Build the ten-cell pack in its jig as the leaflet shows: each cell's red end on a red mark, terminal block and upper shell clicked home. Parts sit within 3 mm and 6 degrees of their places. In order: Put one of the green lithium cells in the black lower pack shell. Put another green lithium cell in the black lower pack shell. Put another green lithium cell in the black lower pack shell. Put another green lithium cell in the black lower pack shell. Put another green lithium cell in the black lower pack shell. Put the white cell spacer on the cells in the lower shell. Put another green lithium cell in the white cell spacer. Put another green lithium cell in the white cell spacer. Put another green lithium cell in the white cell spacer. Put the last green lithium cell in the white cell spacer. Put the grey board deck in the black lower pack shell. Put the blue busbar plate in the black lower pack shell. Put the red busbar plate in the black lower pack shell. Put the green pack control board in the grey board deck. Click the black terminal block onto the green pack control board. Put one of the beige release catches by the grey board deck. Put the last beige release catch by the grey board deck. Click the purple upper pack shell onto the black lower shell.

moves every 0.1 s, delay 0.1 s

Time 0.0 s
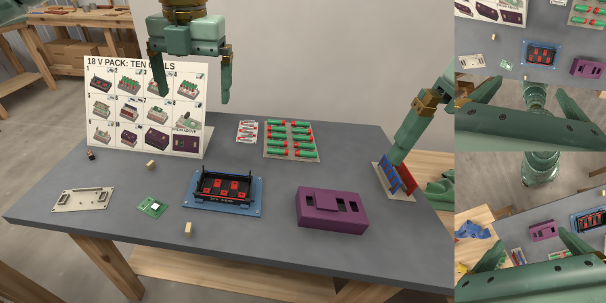C541 R572550298500600500403500525110e624513251 L488548343500600501597500476110e425509310 E514541

hold
R500500499 L500500499 B501500502
B503499506
B506499511
B509498516
B512497522
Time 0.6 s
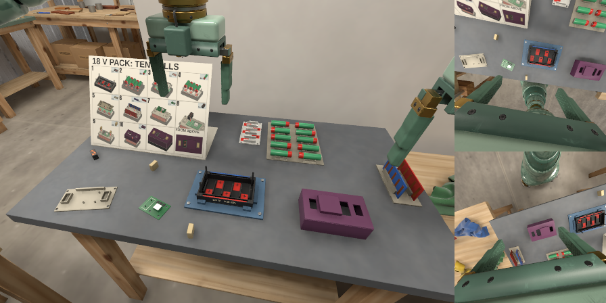C541 R572550298500600500403499525110e624513252 L488548343500600501597500476110e425509310 E514541

B514497527
B517497531
R499499500 L499499500 B519497536
B521496539
B523496542
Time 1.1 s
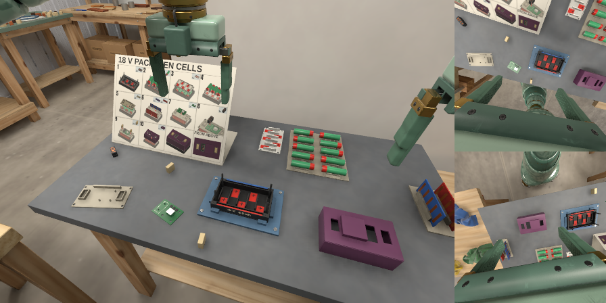C541 R572550298500600500403499525110e624513248 L487548343500600500597500476110e426509310 E514541

B524496544
B525495547
B526495548
B526496548
B526496547
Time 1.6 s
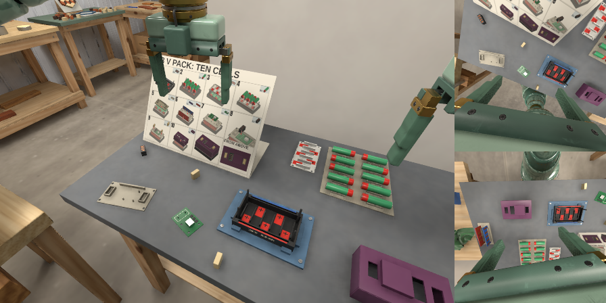C541 R572550299500600500403500525110e624513248 L487548343500600501597500476110e426509310 E514541

B525495546
B524495545
B523496542
B522496540
B520496537
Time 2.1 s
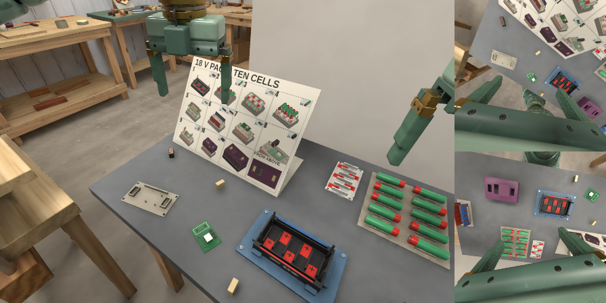C541 R572550298500600500403500525110e624513252 L487548343500600500597500476110e424509310 E514541

B517497533
B515497528
B512498522
B509498517
B507498512
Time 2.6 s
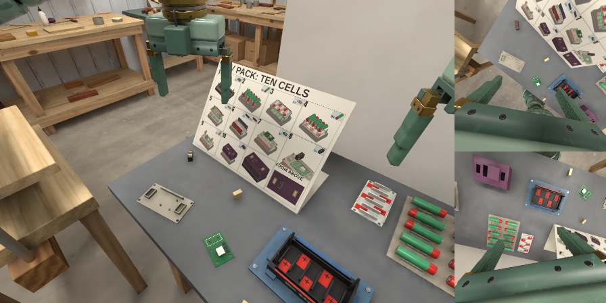C541 R572550298500600500403500525110e624513250 L487548343500600500597500476110e425509310 E514541

B504499507
hold
hold
hold
hold
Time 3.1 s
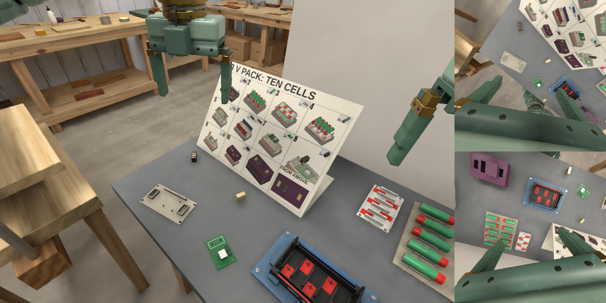C541 R572550298500600500403500525110e624513252 L488548343500600500597500476110e425509310 E514541

hold
E492504
E469516
E435532
E403548
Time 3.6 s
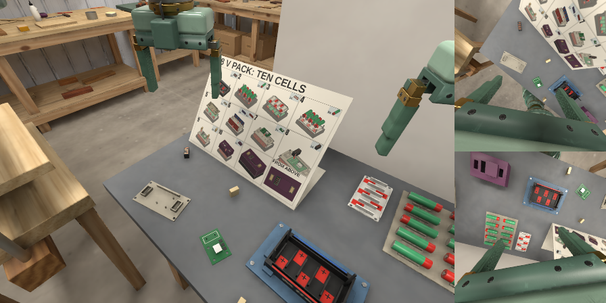C543 R567549303500600500402500518110e622512260 L480547342500600500598500483110e419508305 E510543

E384557
E380559
E395552
E425537
hold
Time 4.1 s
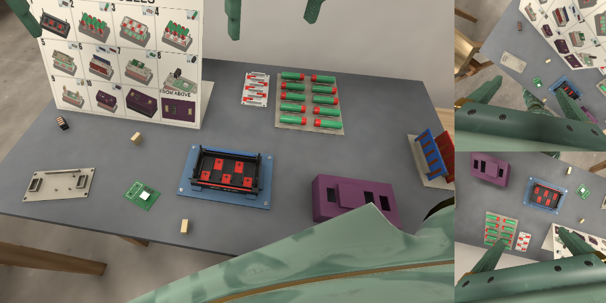C558 R520543329500600500406500465110e589507319 L425542317500600501594500535110e392503254 E479558

hold
hold
hold
hold
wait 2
R507513505500504500470
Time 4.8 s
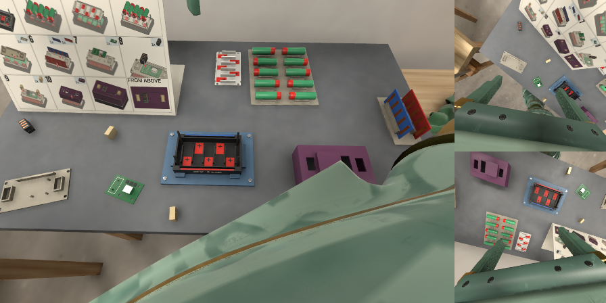C562 R506542331500600500412500452110e576505332 L414541306500600501588500548110e390502239 E471562

R514530511500508500500
R521546517500511500500
R526556521500514500500
R529561522500516500500
R529562522500516500500
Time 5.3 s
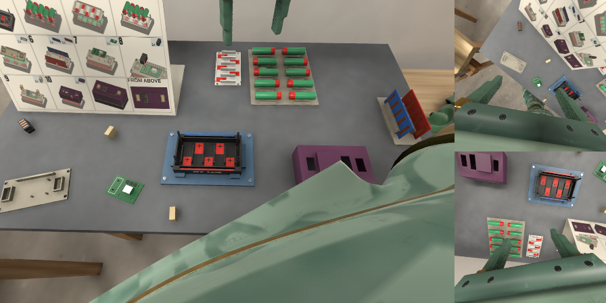C562 R516564339500600500405500470080e585517332 L414541306500600501588500548110e390502239 E471562

R528562522500516500500
R528561522501515500500
R523553518501513500500
R517545513500510500500
R509535508501506500500
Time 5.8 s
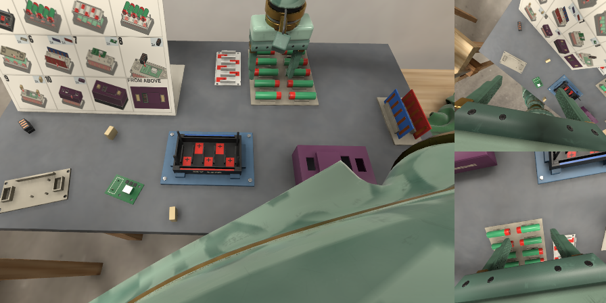C562 R529597351500600499400500497080e597533329 L414541306500600501588500548110e390502239 E471562

R504527504501502500500
R501516501
R501506500
hold
R500499499
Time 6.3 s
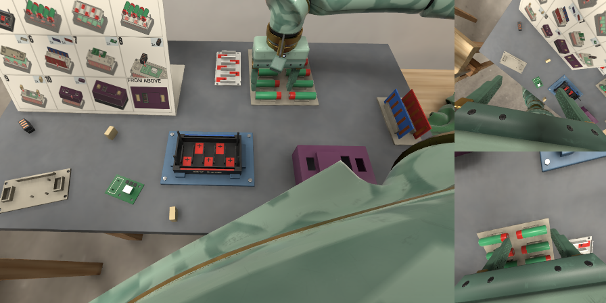C562 R532607352500600500400500500080e598538328 L414541306500600501588500548110e390502239 E471562

hold
hold
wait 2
R499505501
R498511501500501500500
R499513501
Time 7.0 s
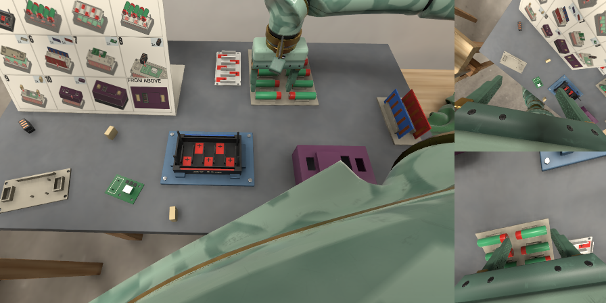C562 R531608353500600500400500500080e598538328 L414541306500600501588500548110e390502239 E471562

R500513500
R500507500
R500502499
hold
hold
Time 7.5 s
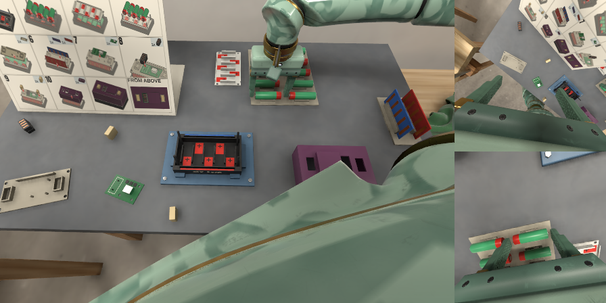C562 R531613353500600500400500501080e596540329 L414541306500600501588500548110e390502239 E471562

R500499500500500500482
hold
hold
hold
R500497500500500501491
R500486500
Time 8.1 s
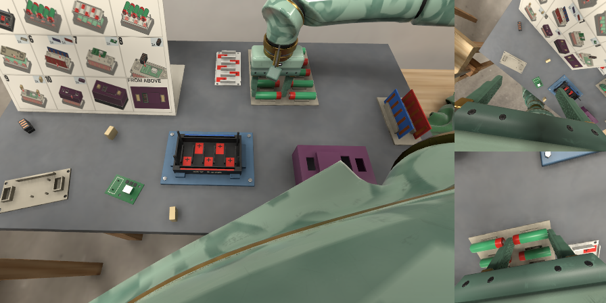C562 R531613353500600500400500501069e596540329 L414541306500600500588500548110e390502239 E471562

R498475499500501500500
R491473494500507500500
R482476489500515500500
R467483483501526500500
R455490476501535501500
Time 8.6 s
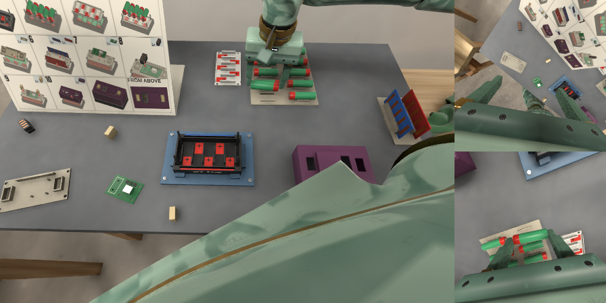C562 R527602351499600500401499513069e595537330 L414541306500600501588500548110e390502239 E471562

R452494471501540502500
R455494466501541503500
R462493459501542502500
R469493455501542501500
R476494450502542501500
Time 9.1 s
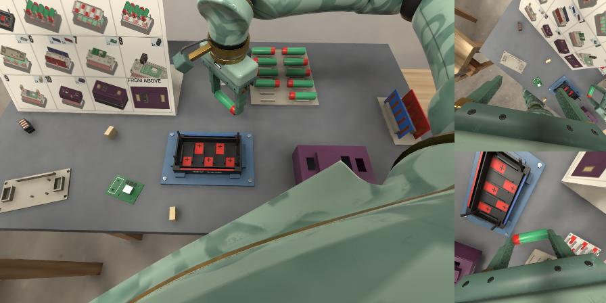C562 R503598334498600503435496576069e576540337 L414541306500600500588500548110e390502239 E471562

R481494447502541501500
R487498456501535501500
R491504469501527501500
R495513481500515501500
R498519490
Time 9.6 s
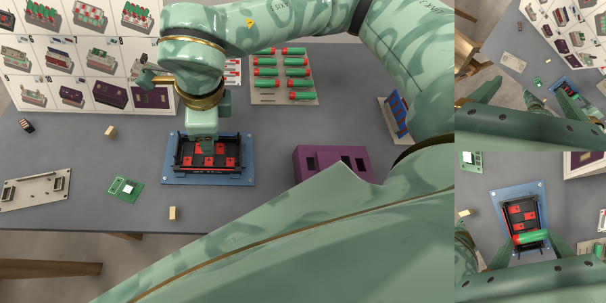C562 R493597309500600507500493600069e558547339 L414541306500600501588500548110e390502239 E471562

R499514496
hold
hold
hold
R501505500
R500510500501501499500
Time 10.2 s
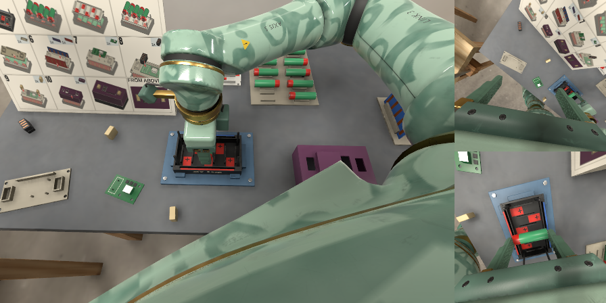C562 R493602307500600507502493600069e556551338 L414541306500600501588500548110e390502239 E471562

R500509500
R500505500
R500502498
R500500497499500501500
R500501499496500501500
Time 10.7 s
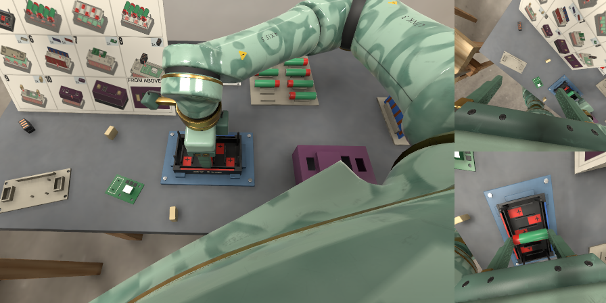C562 R493606307501600507503493600069e556553338 L414541306500600501588500548110e390502239 E471562

R501503501493500500500
R501507501495500500500
R500509500
R500506499
R500502499
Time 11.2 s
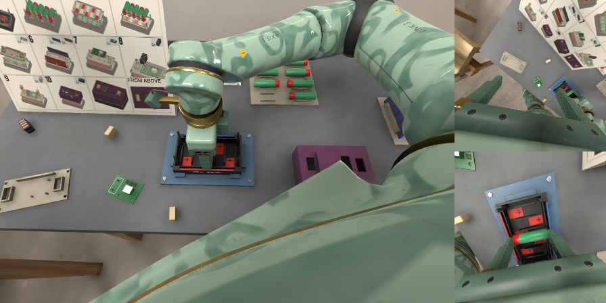C562 R493609307500600500503500600069e559556337 L414541306500600501588500548110e390502239 E471562

hold
hold
R500499500500500500514
R500499500500500500511
hold
hold
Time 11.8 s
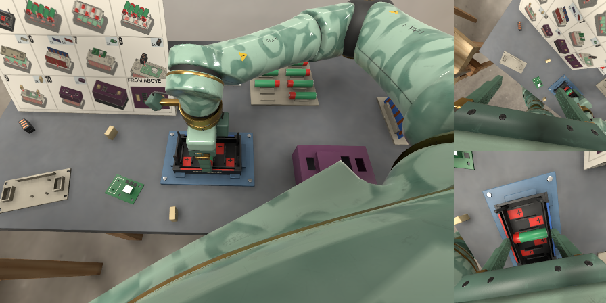C562 R493610308500600500503500600080e559556337 L414541306500600501588500548110e390502239 E471562

R501493500
R502481501
R505476506500504500500
R510480515500512500500
R519488527500523500500
